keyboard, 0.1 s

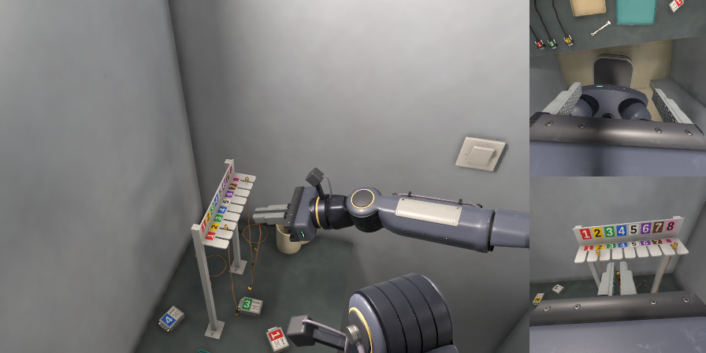R -17 678 605, -91 34 25, 26 0 96, 7. L 114 577 191, 0 100 0, 45 0 89, 110. Camera 1859, -1 68 73, 100 1 0

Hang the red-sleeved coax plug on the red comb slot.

R> a5 s13 x7
